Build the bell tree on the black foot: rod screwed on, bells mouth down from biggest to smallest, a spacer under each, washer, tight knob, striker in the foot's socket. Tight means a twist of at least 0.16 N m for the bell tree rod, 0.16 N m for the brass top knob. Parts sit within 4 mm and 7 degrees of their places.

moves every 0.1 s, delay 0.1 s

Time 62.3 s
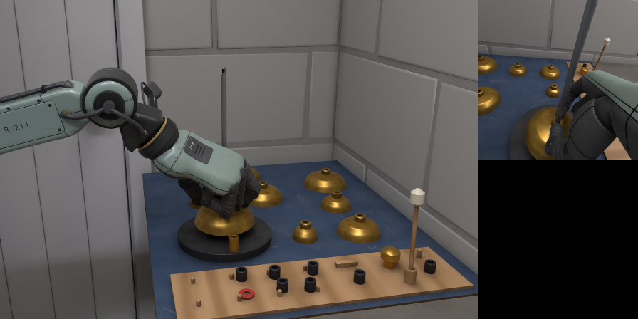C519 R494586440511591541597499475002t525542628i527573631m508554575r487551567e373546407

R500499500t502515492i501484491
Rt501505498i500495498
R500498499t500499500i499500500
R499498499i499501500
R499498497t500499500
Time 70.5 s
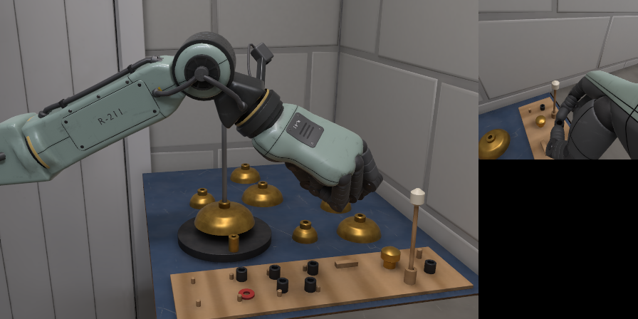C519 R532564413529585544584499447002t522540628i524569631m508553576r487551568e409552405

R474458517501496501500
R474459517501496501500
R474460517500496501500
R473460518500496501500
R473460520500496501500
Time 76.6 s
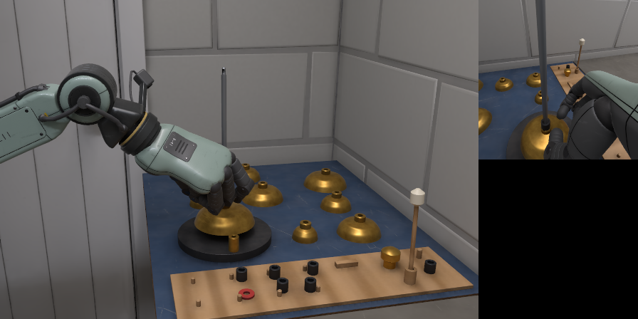C519 R490579434522585548591500458013t523533629i524577631m508553581r487550572e367560407

R473482506494502503500t499500500i499502500m500500507r500499507
R469481517493502503500t500501500m500500505r500500505
R470483526494501503500r500500503
R473487531495500503500
R483492533497499503500r500500501
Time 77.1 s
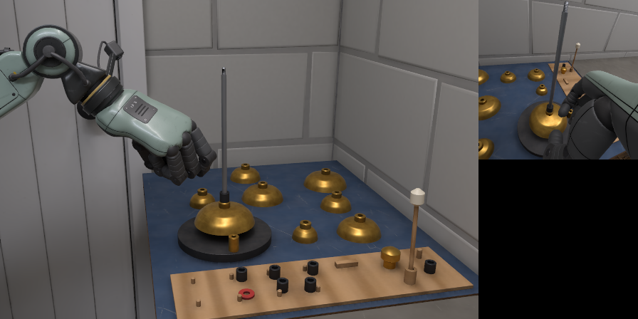C519 R474570443519591537590499456014t522533629i523579631m508552589r487548579e363560404

R496498534498498502500
R511502535m500501501
R523504536500497501500
R532506534500496501500
R538506532500496500500
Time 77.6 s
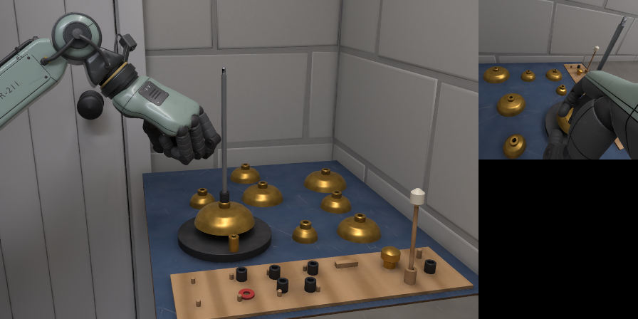C519 R482571462516592536591500459014t523533629i523579631m508553590r487549580e377560411

R541506528501497500500
R542507525501497500500
R544507523501496499500
R545507522501496499500
R545507521501497499500
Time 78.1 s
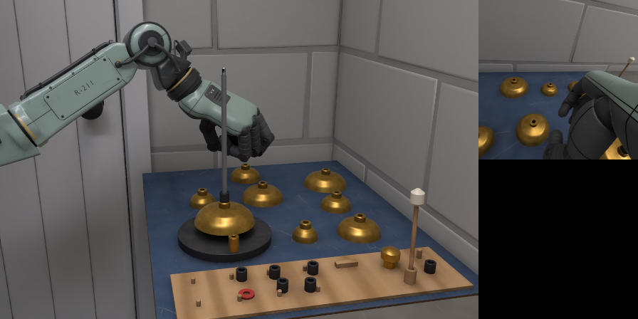C519 R505575477513592537594501466014t523533629i523579631m508553590r487549580e398555423

R545508520501497498500
R545508520501497498500
R544509520501497499500
R542509520501498499500
R540510520501498499500
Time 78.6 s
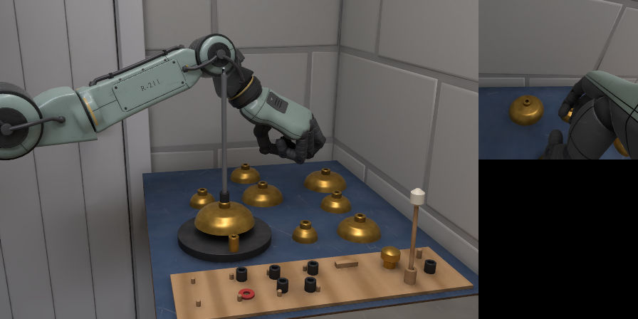C519 R530581488511591539596501472014t523533629i523579631m508553590r487549580e418544432

R535511520501498498500
R530512520501498498500
R522512517
R515510514
R507506508
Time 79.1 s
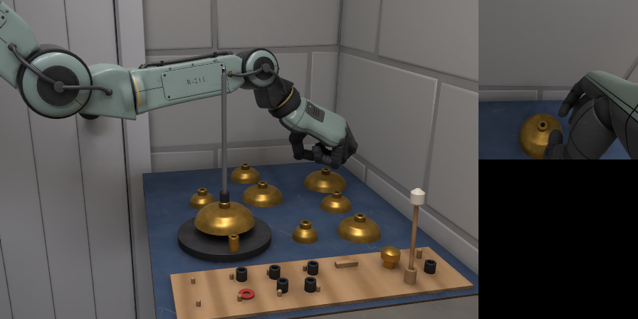C519 R545587499510591540597501475014t523533629i523579631m508553590r487549580e432532440

R502501503
R500500500
hold
hold
R501505505
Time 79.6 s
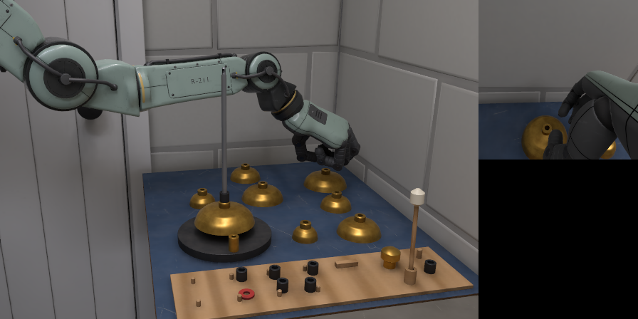C519 R545587499511591541597500475014t523533629i523579631m508553590r487549580e433532440

R503510511
R503513511
R502515506
R501513502
R499510500
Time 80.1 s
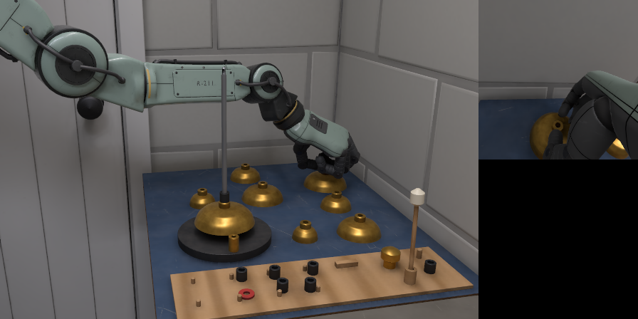C519 R547594504511591540597500475014t523533629i523579631m508553590r487549580e436527444

R499506500
hold
hold
Rt499502500i500497500
Rt500505500i501495500
hold
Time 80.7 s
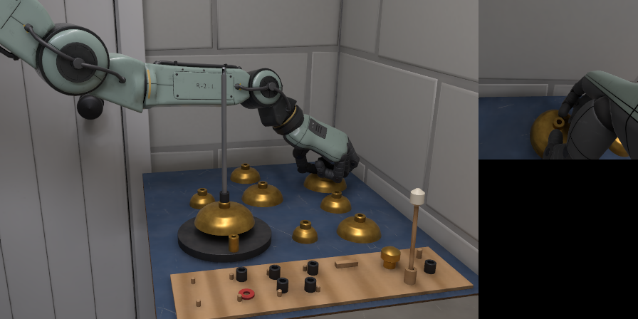C519 R546595504511591541597500475013t523534629i523578630m508553590r487549580e436527444

Ri501495500
Ri500495500
Rt499501500i499500500
Rt499502500
Rt499503500
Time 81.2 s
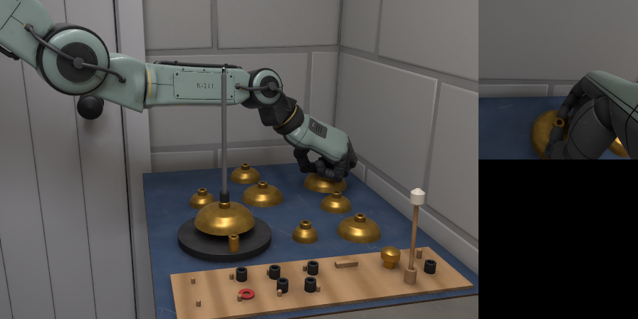C519 R546595504511591541597500475006t523538628i524574630m508553590r487549580e436526444

hold
Rt499503500
Rt499503500
Rt500503498i501495498m500500499r500500499
Rt501511495i502488495m500499496r500500497
Rt502517491i504482490r500500496
R500501499t502517492m500500496r500500496
R500497499t501518491i502482490m500500496r500500497
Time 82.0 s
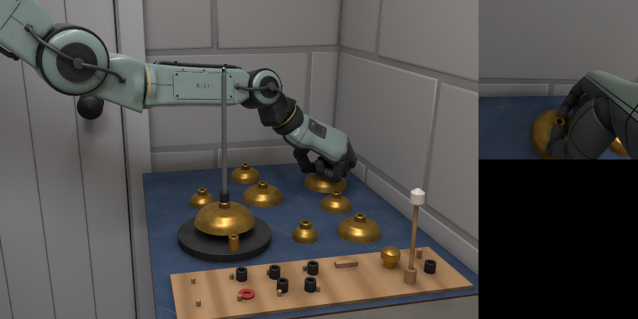C519 R546596504511591541597500474002t523542627i526573630m508552586r487549576e436527444

R501491499500499500500i500482490m500500496r500500497
R501483500t503517492m500500496r500500497
R500480500t503515492i503483491m500500496r500501497
R499487500t503514493i503484491m500500496r500501497
Rt504516492i504482490m500500497r500501497
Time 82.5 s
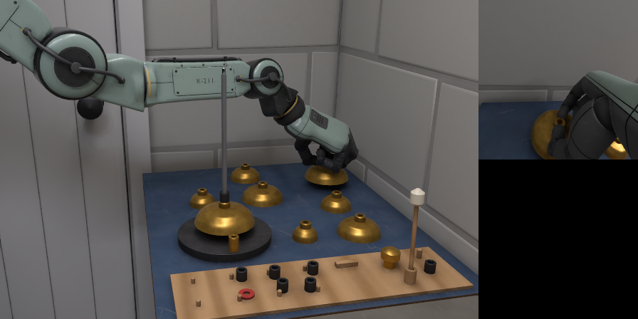C519 R546589503511591541597500475002t522542628i524573631m508552579r487549571e435528443

Rt504518491i504481489m500501497r500501497
Rr500501498
Rt503519490i500480488m500501499r500502499
hold
hold
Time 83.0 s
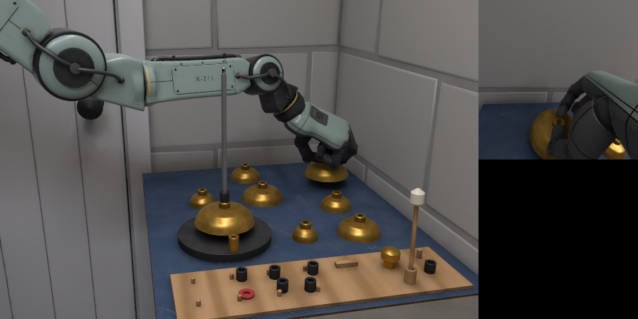C519 R546589504510591541597500475002t522542628i526573631m508554576r487552568e435528443

R500499499
hold
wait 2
R500497500
R500492500e500494500
R500484500t505519490e500485500
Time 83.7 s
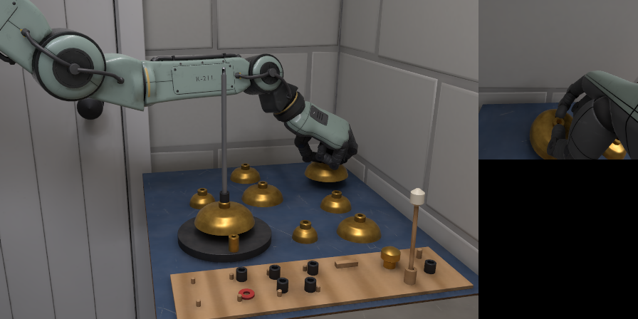C519 R546588503510591541597500475002t522542628i527573631m508554576r487552568e435527443

R500478500e500480500
R499476500e500480500
R499477500e499481500
R500483500e500480500
R500491499e501485500
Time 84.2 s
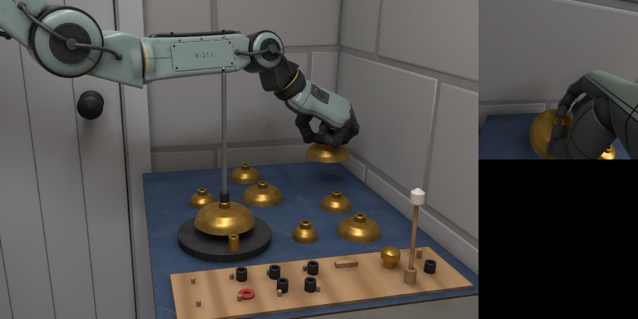C519 R546576504511591541597500475002t522542628i527573631m508554576r487552568e435516443

hold
hold
R500499500
Rt506519490
hold
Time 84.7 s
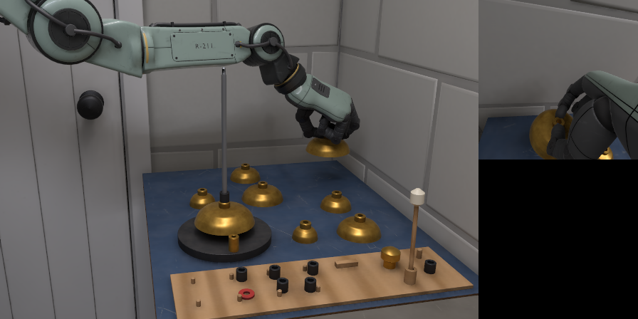C519 R546575503510591541597500475002t522542628i527573631m508554576r487552568e435515443

R498493499
R497486496
R493478491
R488471486
R483469481
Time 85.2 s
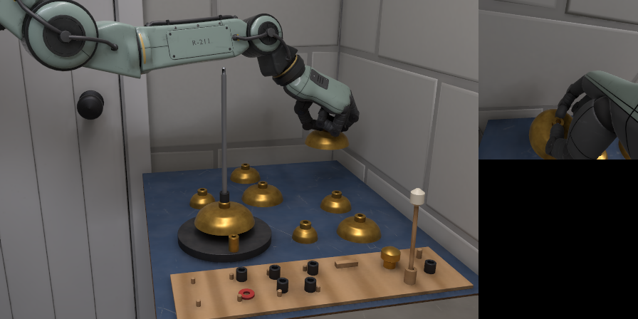C519 R544568501511591541597500475002t524542628i527573631m508554576r487552568e431520440

R480469477
R478470474
R477469471500500501500
R475469469
R474469469
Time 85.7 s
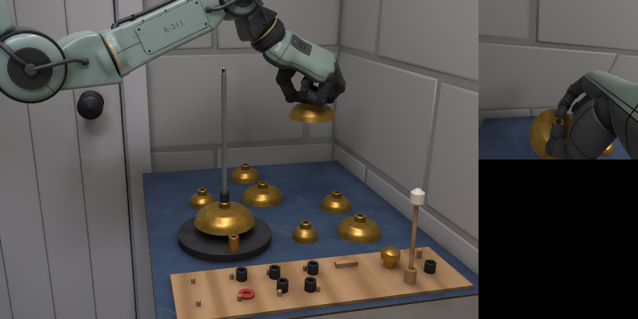C519 R533551487511591541597499475002t524542628i527573631m508554576r487552568e421530431

R474469468
R474470468
R474470468
R473470468
R473471467
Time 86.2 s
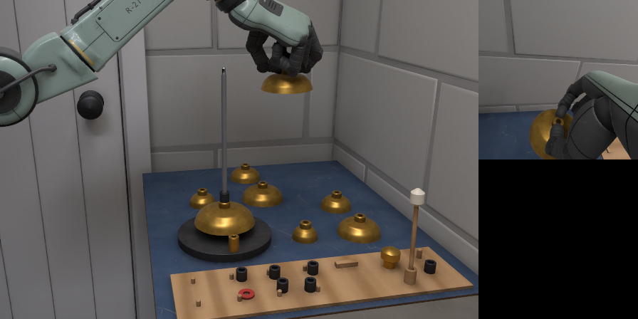C519 R518534469512590541597499475002t524542628i527572631m508554576r487552568e415535424

R473472467
R473473467
R472475466
R473480466
R476488469
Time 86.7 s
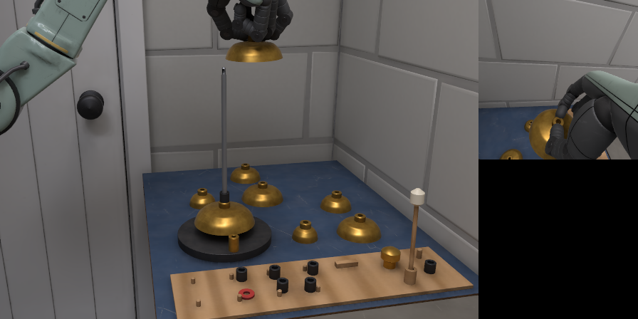C519 R502519450512590541597499475002t524542628i527572631m508554576r487552568e413537417

R480497475
R486505483t505519491i502480487
R492513490
R497520495
R500522499t503520489i504482488
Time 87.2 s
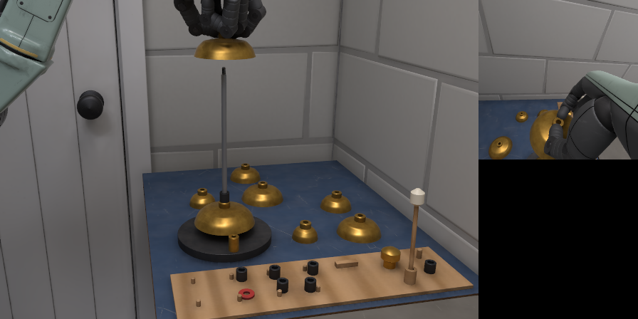C519 R494521440511591541597500475003t526541629i524572631m508554576r487552568e405540412

R500516500
R499509500
hold
hold
hold
